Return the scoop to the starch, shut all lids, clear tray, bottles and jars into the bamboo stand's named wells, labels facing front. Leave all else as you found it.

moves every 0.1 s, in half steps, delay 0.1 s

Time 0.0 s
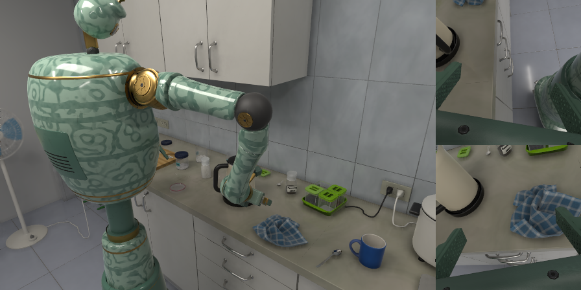C522 R528647483539558571582513444110e516548419 L421649556561565455424533444110e319602563

hold
L500500503
L505496510504498498500
L511492523511498494500
L516486539518496492500e501492514
L524480557525494487500e501486523
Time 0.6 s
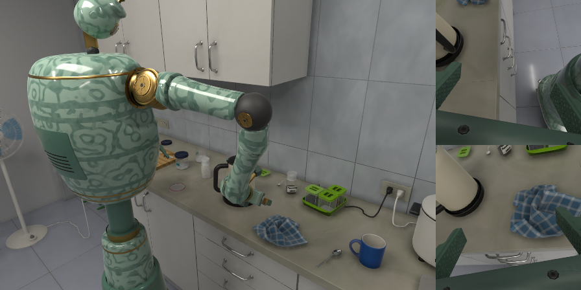C522 R528647483539558571582513444110e516548419 L423648559564565459426538445110e319602564

L531470571532492483500e503484527
L537456584540492479500e504482528
L541440595547492475500e505478531
L546420605555492469500e505474534
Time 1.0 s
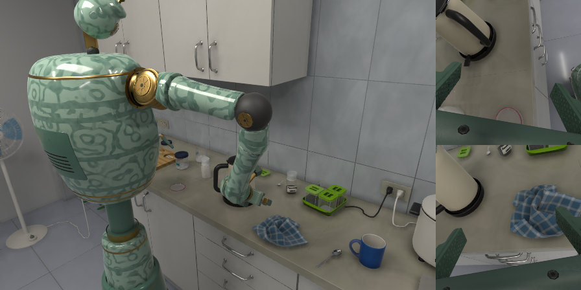C522 R528647483539558571582513444110e516548419 L430640576574564479435560454110e320598570

L547398609562494464500e505470537
L547374609569496459500e504466541
L544346601575498455500e504460541
L537320584584502451500e501456541
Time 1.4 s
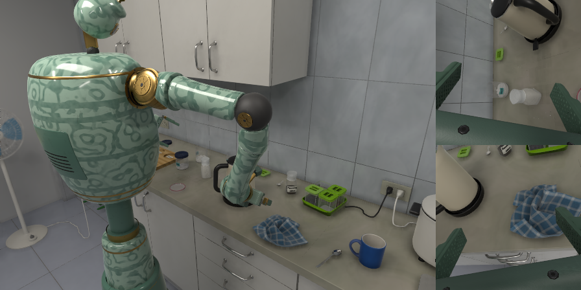C522 R528647483539558571582513444110e516548419 L439621596588548504454587482110e321593577

L529298561592508448500e501452541
L519292527596514449500e501450538
L508290491601518450500
L495298455605524449500e499442534
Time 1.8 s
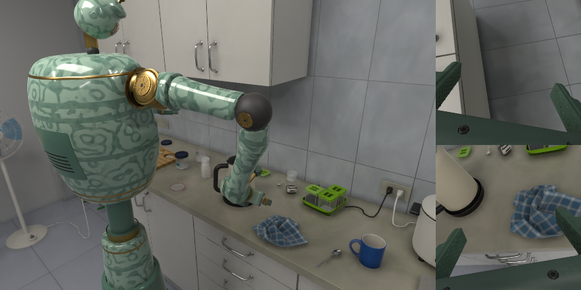C522 R528647483539558571582513444110e516548419 L446575608599499514493585552110e321579588

L481316419608530451500e496438531
L467346390611536457500e496436529
L452382374613540464500e491434525
L440424366613542470500
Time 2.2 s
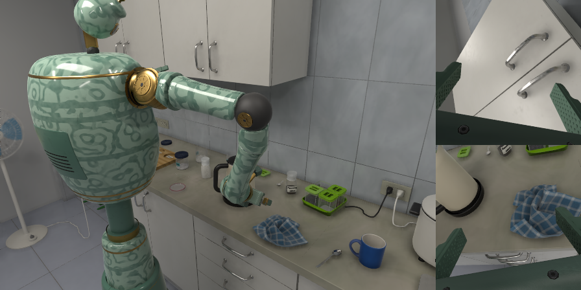C522 R528647483539558571582513444110e516548419 L443543594594469483526531591110e321569592

L433468371612544477500
L436512389610544485500
L443550417606538495500
L450574448602530503500
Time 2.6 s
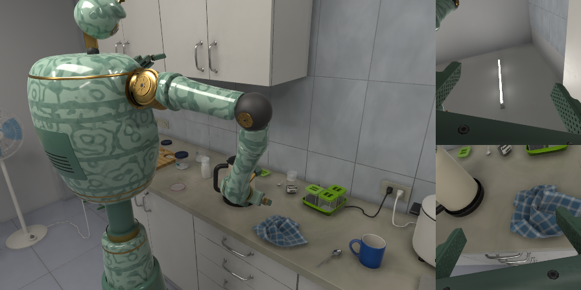C522 R528647483539558571582513444110e516548419 L428536566574494432554446564110e317552596

L451584477601528507500
L449584506597524512500
L449580530593520516500e489446498
L449568551586516518500e487448494
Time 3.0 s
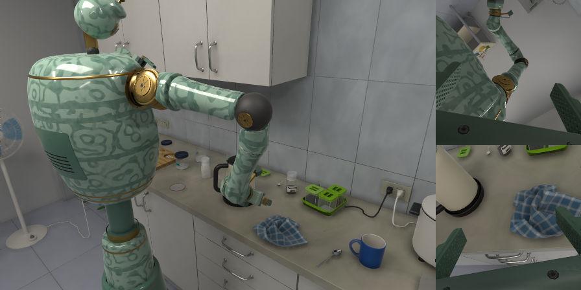C522 R528647483539558571582513444110e516548419 L419551562560542432564424510110e315544596

L450554568581512521500e485452492
L449540578575508521500
L451524582571504520500
L451510585565500520500
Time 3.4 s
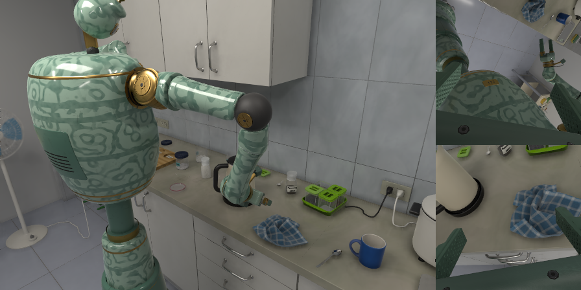C522 R528647483539558571582513444110e516548419 L406564578545584469573446458110e311533594

L455500580558496519500
L457490575551494518500
L460484566545494516500
L464480559539492513500
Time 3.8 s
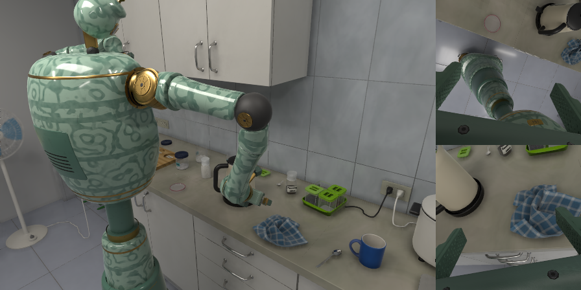C522 R528647483539558571582513444110e516548419 L397563594533594507579476444110e308528591

L467480549533492511500
L472480540527494508500
L479482530520494507500
L486484522514496505500
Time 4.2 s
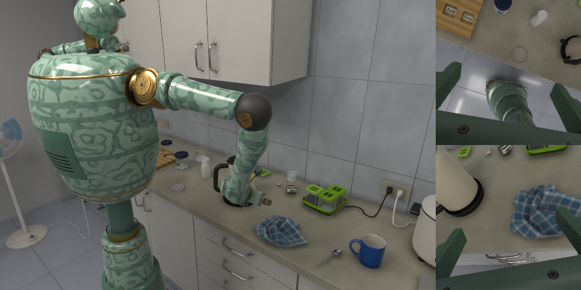C522 R528647483539558571582513444110e516548419 L390559604525592529583495444110e306526590

L491490513510498504500
L495496506506498503500
hold
hold
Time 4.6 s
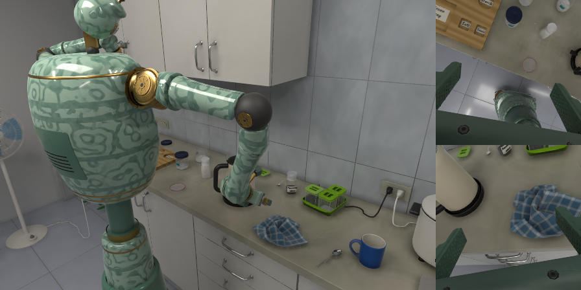C522 R528647483539558571582513444110e516548419 L388557607523591536584500446110e306525589

hold
R499498501
R498498509501500501500
R495498517503498505500
R493496526505498510500
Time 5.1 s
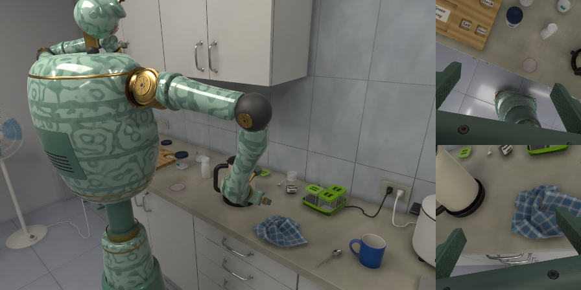C522 R527647484538558572582515445110e516548419 L388557607523591536584500446110e306525589

R489494536505496512500
R487492545506496514500
R485488556509494516500
R481484563510492519500
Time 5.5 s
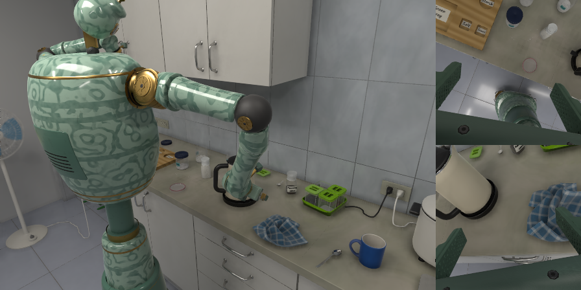C522 R525646493531558575582524448110e516549419 L388557607523591536584500446110e306525589

R478480569508490521500
R474474574507486522500e505510512
R469468580507484522500e508508515 Le496492496
R468460581507482522500e507512517
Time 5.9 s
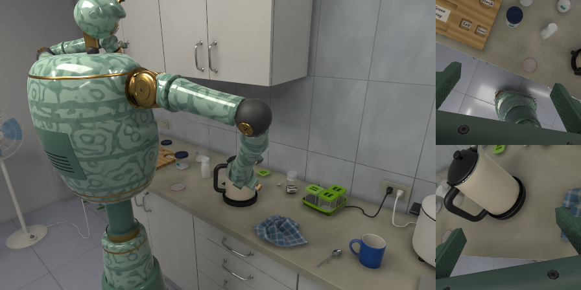C522 R520641508515557581581540457110e516552420 L388557607523591535584500446110e306525589

R462454581505480521500e507512517
R461448580504478520500e508510518
R459442579500476518500e510510522
R460438574497474516500
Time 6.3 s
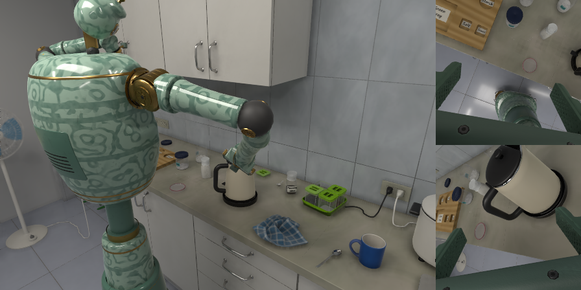C522 R512630527492555583579555472110e519555425 L388557607523591536584500446110e306524589

R460430569495474512500
R461428559493474507500
R466426550489474503500
R468424541486474501500e515496537
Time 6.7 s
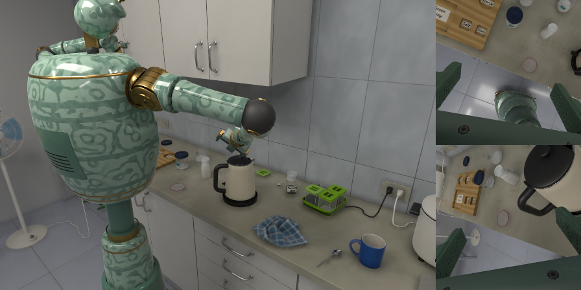C522 R504617539475557578579559483110e521555430 L388557607522591535584500446110e306524589

R476424532484478497500e516486539
R482424524483482492500e516476539
R489424515479486487500e515474537
R498422509479488484500e513472536
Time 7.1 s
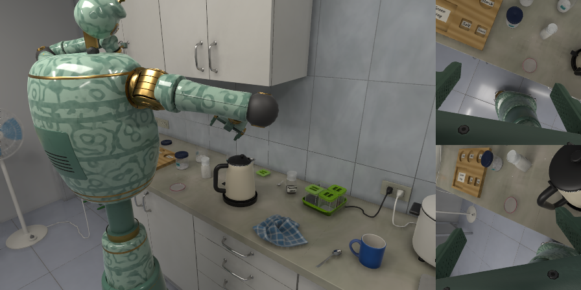C522 R500599545467569564585552488110e525551439 L389557607523591536584500446110e306524589

R503422503479494481500e512472532
R507422495479498479500e510464533
R512422489479504479500e509460529
R516422485482508478500e507458522
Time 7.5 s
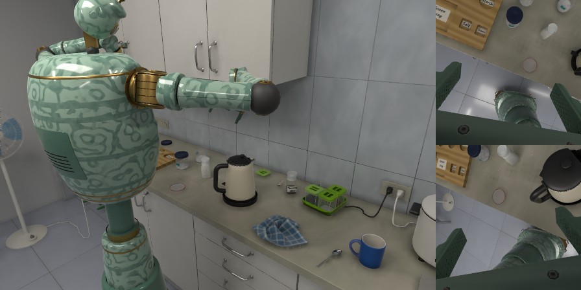C522 R501582545477582552591537482110e527543445 L388557607522591535584500446110e306524589

R517424481485510478500e501458520
R517426478485514478500e501454517
R514426475486518480500e501458514
R514430472490518481500e496460513
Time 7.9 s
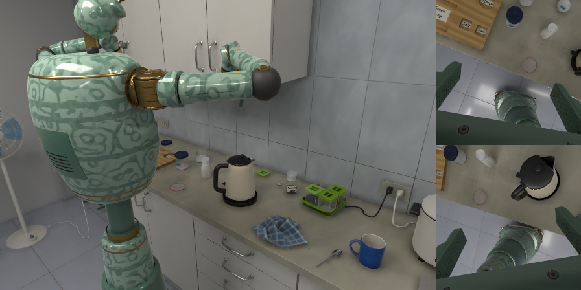C522 R505566540496590544593519470110e527534449 L388557607522591535584500446110e306524589

R513434474492518482500e496458507
R511440472492520485500e495458506
R508446473494520486500
R506454476497516489500
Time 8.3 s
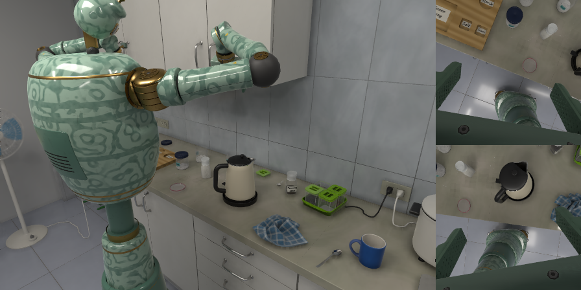C522 R507553534512591539589507456110e526526450 L388557607523591535584500446110e306524589

R503460479498514490500
R503466481498514493500
R502474486500510494500
R501482490498506496500
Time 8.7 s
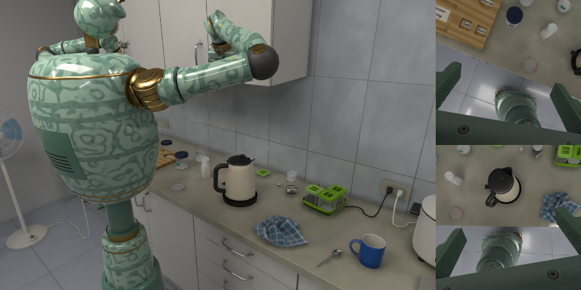C522 R508546530521591536585501447110e525522450 L388557607523591535584500446110e306524589

R501490493500504497500
hold
hold
hold
B500499503
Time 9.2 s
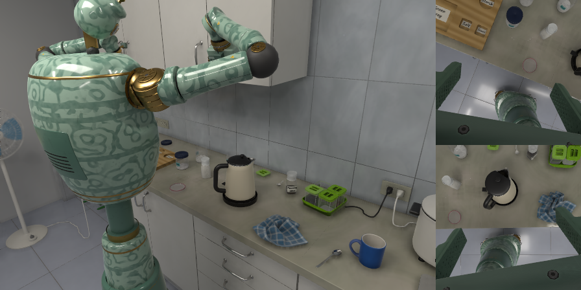C522 R508545530523590536584500446110e525522450 L388557607523591535584500446110e306524589

B500495513
B499490528
B499485543
B499481555
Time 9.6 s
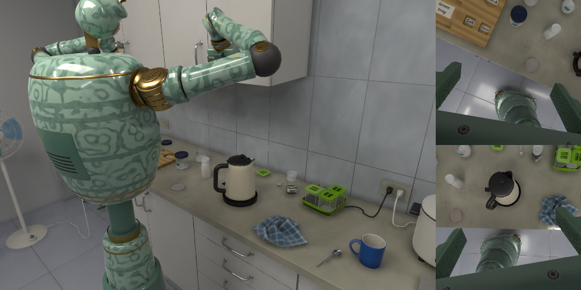C522 R507545536520590537588500452110e531522457 L382558604520591537588500452110e302524580

B499478564
B499476570
B499474574
B499474575
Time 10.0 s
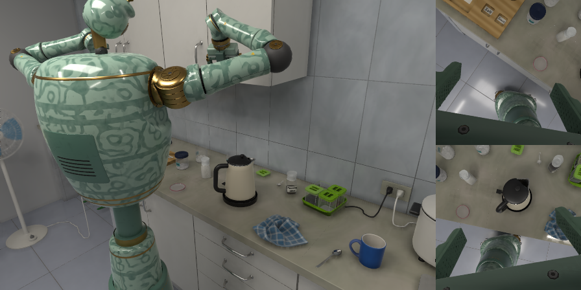C522 R505545549513590540595500468110e540522473 L370557595513591540595500468110e295524561

B499476571
B499478564
B499481555
B499485543
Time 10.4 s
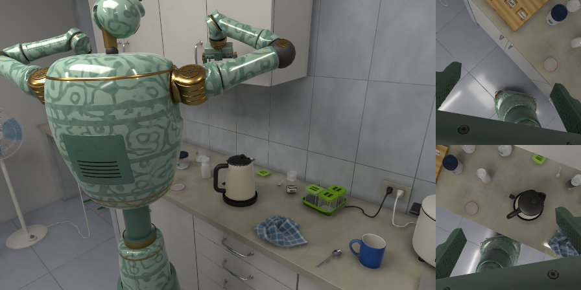C522 R499545565505590542599500488110e548522498 L357557582505591542599500488110e291524533

B499490529
B500494515
hold
hold
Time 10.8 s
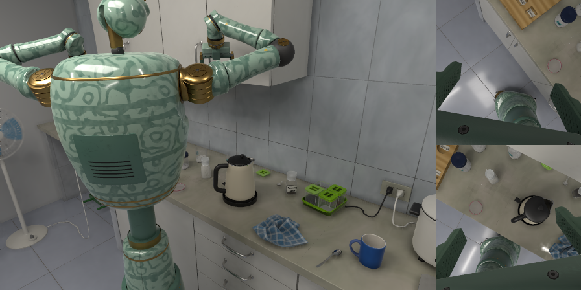C522 R496545570502590543600500496110e551522510 L354557577502591542600500495110e291524520

hold
hold
hold
hold
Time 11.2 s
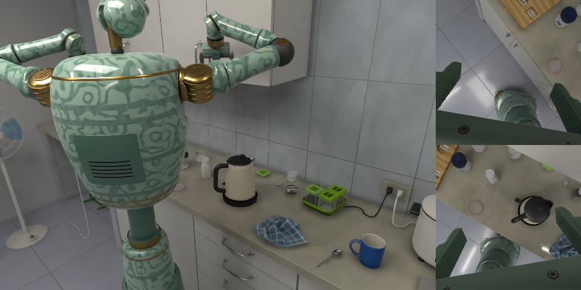C522 R496545570502590543600500495110e551522509 L354557577502591542600500495110e291524520

hold
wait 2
R500504500 L500504500
R501510499e500516503 L501510499e500518503
R501518499e499526504 L501518499e500530506
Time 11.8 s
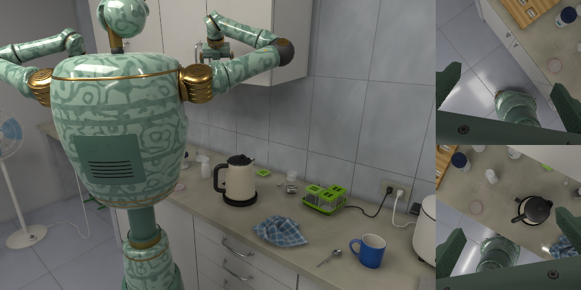C522 R496545570502590543600500495110e551522509 L354558577502591542600500495110e291524520

R500526500e499534504 L500526500e499536504
R497530500e499536504 L499530501e500538503
R499538499e499544504 L499538499e499546504
R500544500e502548504 L499544499e499550504
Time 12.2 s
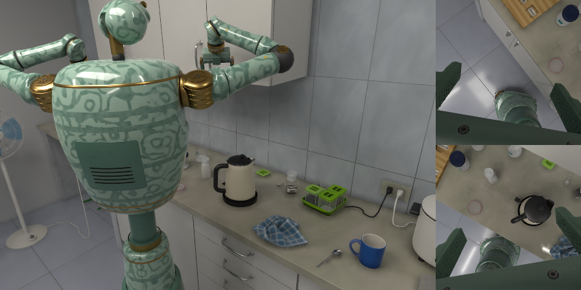C522 R496551570502590543600500495110e551528510 L354563577502591542600500495110e291531521

R500550500e503550503 L500550500e499550504
R500548500e501546501 L500548500e500548503
R500544500e501546501 L500544500e500548503
R501544499e500548503 L501544499e500550503
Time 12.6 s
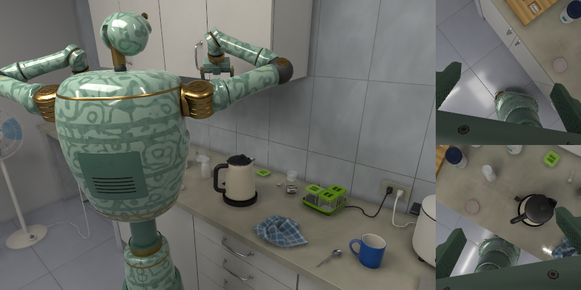C522 R496561570502590543600500495110e551539511 L354573577502591542600500495110e291542521

R500546497e500550503 L501546499e499550504
R500544500e500548503 L500544500e499548504
R500542500e500546506 L500542500e500548503
R500542500e502546504 L499544499e500550503
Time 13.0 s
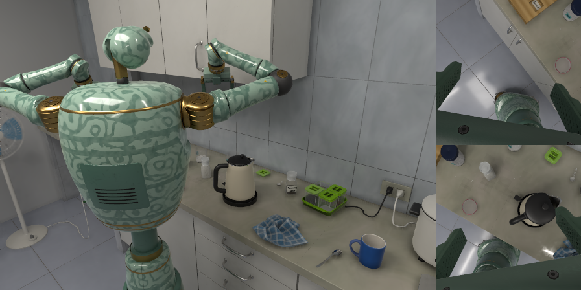C522 R496572570502590543600500495110e551552512 L354584577502591542600500495110e291555522

R500540500e500544503 L499540499e499546504
R500542500e502544504 L500540500e500546503
R500542500e502544504 L500540500e499544504
R500536500e502538504 L500538500e500538503
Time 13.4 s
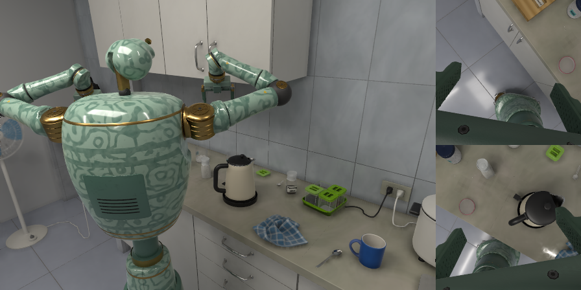C522 R496580570502590543600500495110e552559512 L354592577502591542600500495110e291563523

R499532499e500534503 L500534500e500534503
R500536497e499540504 L501536499e499540504
R501542499e500546506 L499542499e500546506
R500536500e500538506 L500536500e499540504
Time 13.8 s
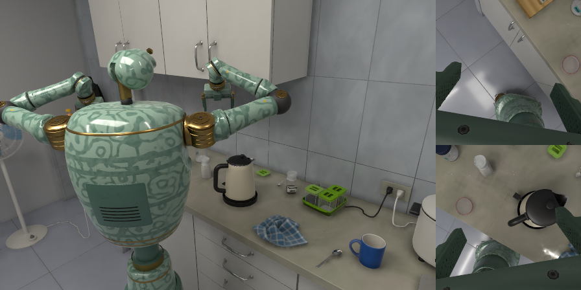C522 R496588570502590543600500495110e552567513 L354600577502591542600500495110e291571524

R500530500e500532503 L500530500e499534504
R500532500e500534503 L501532499e499536504
R500538500e500542506 L500538497e499542504
R500540500e500544506 L500540500e500544506
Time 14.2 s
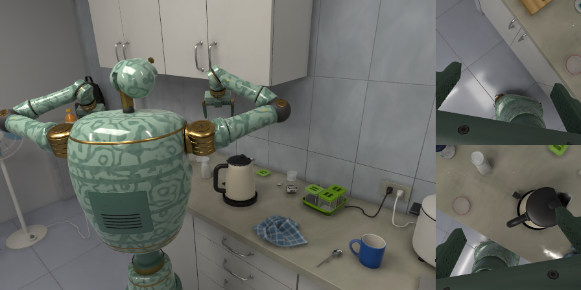C522 R496596570502590543600500495110e552577514 L354609577502591542600500495110e291582525

R500544500e500544506 L499544501e500548506
R499544499e502548507 L500544500e499550507
R499544499e500548508 L500544500e499548507
R500544500e502548507 L500544500e499548507
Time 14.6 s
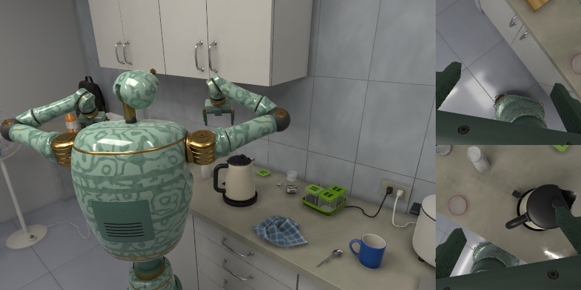C522 R496606570502590543600500495110e552587515 L354618577502591542600500495110e290592526

R500548500e502550507 L501548499e499550507
R500546500e502550507 L501546499499500499500e499550507
R501544499e503550508 L500546500e499552510
R501536499e502540507 L499536499e499542510
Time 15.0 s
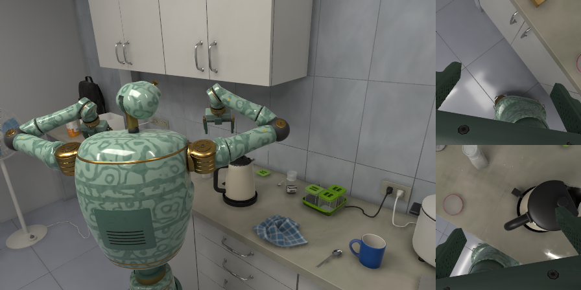C522 R496615571502590543600500495110e553595517 L354627577502591542600500495110e290600527

R500532500e502534507 L499532499e499534507
R499530499e500532506 L499530499e499530504
R499536499e502540507 L500538500e499540507
R500544500e502548510 L500544500e499548510
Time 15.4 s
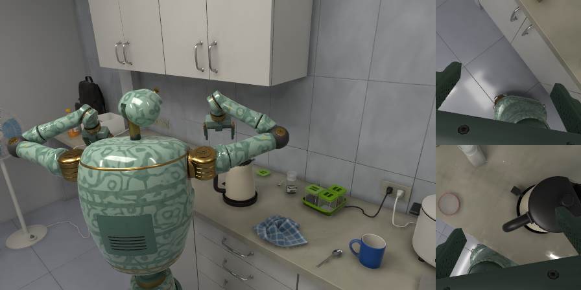C522 R496622570502590543600500495110e553603518 L354634577502591542600500495110e290608528

R500546500e502550510 L500544500e499550510
R501542499e502548510 L501542499e498550511
R500536497e502546513 L500538497e499548513
R500532497e501542514 L500532497e501544514
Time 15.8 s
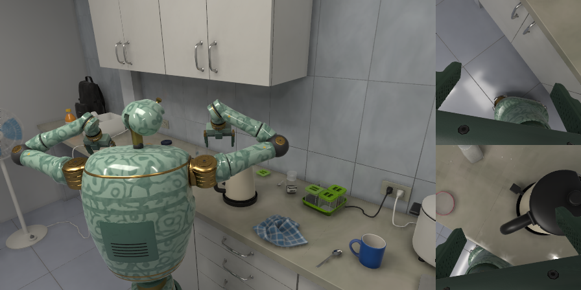C522 R496631571502590543600500495110e554614520 L354644577502591542600500495110e289619530

R499526499e501532511 L499524499e501534511
R500518497e500522506 L499518499e502526507
R500510497e502514504 L500512497e500518506
L501506499501500501500e502506504
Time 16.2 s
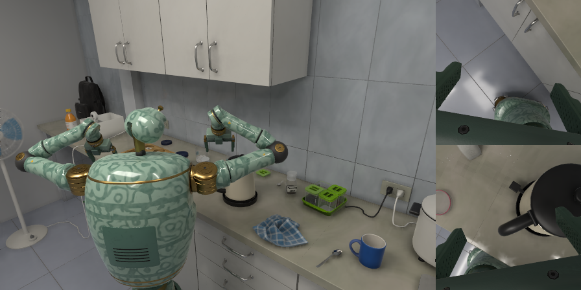C522 R496637570502590543600500495110e554621522 L353649577502591542600500496110e289627533

L501502499
hold
hold
hold
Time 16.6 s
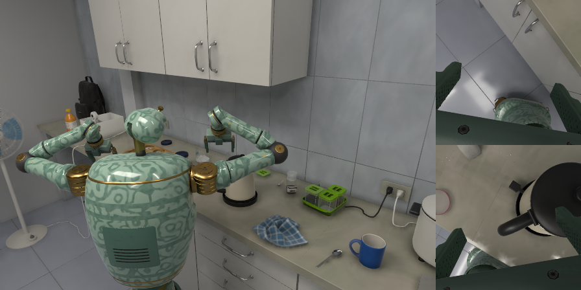C522 R496637570502590543600500495110e554621522 L354650577501591542600501495110e289627533

R541500518500514500500
R581500535500528500500
R599502543501534499500
R596500543501532499487
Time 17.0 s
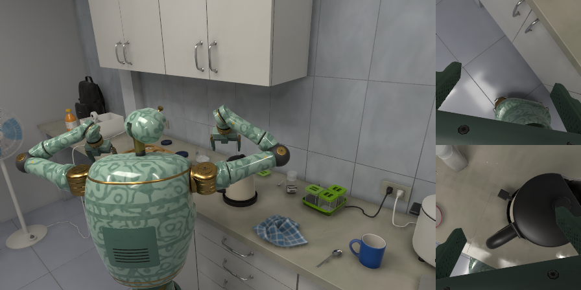C522 R507637575507591542599500483110e555623519 L354650577501591542600500495110e289627533

R590500540501532499500
R584500538503534497486
R587500538503536497500
R590500540503536497486
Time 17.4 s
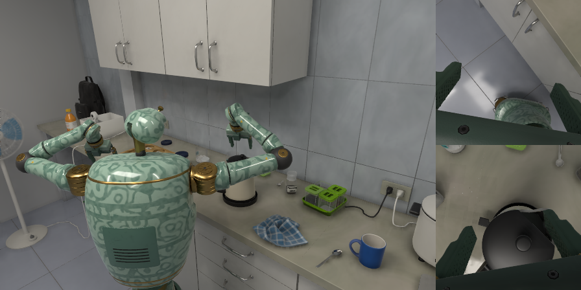C522 R527637584519590539590500457083e557625515 L354650577501591542600500495110e289627533

R591506539503538497500
R590514537501538499489
R586524536501538499500
R578538532501536496500
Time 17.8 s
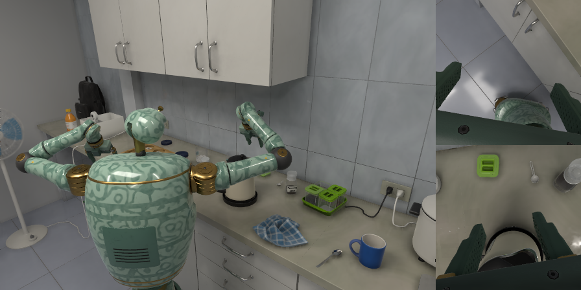C522 R546640592529590533575500434058e556625516 L354650577501591542600500495110e289627533

R568550529501536496500
R561558525503536497500
R554570521503536497500
R549580517503536497500
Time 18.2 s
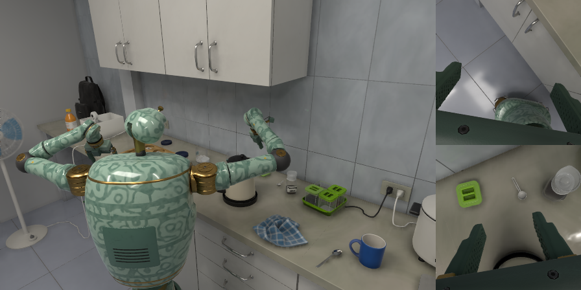C522 R559653598538589525556499417058e556629519 L354650577501591542600501495110e289627533

R545586516501536499500
R543590515501536499500
R543592515503536497500
R539588513503534497500
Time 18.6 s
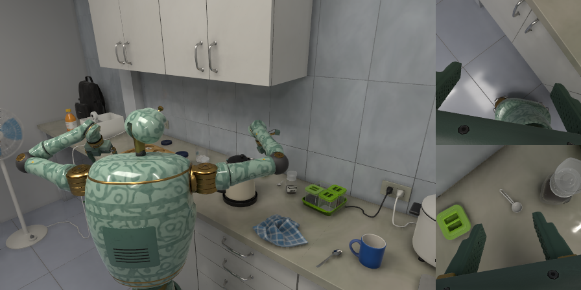C522 R568669601543589516535499406058e555633521 L354650577501591542600501495110e289627533

R525556509501522499500
hold
hold
hold
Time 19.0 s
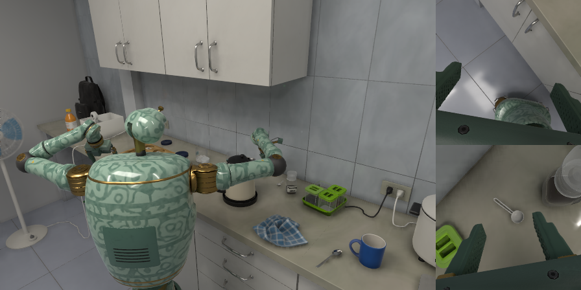C522 R572678603546588511523500403058e554637525 L354650577501591542600501495110e289627533

R500500500
Re501488499
Re501480499
Re501476499
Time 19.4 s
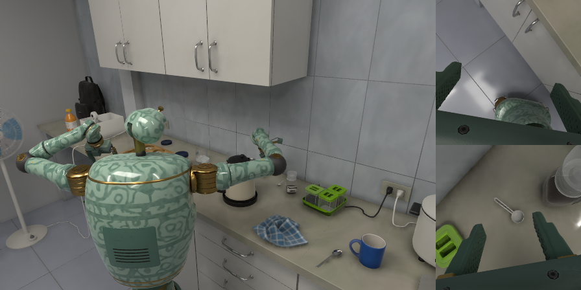C522 R572679603546588511523500403058e554636525 L354650577501591542600501495110e289627533

Re500476500
Re500476500
R500498500e499474501
Re499482501
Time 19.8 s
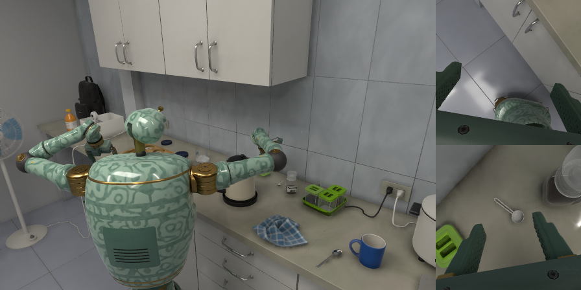C522 R572679603546588511523500403058e554630525 L354650577501591542600501495110e289628533

hold
hold
hold
R510542507500498500500
R523586513
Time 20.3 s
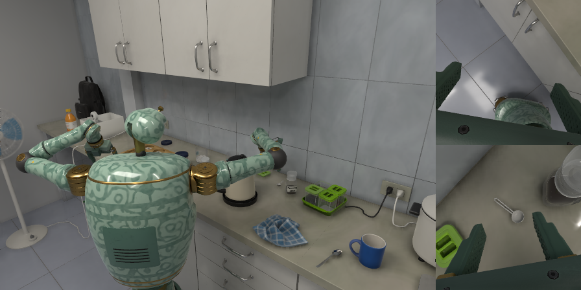C522 R572678603545588511523500403058e554629525 L354650577501591542600501495110e289627533

R531598514500498500500
R531584514
R526564510
R524550506
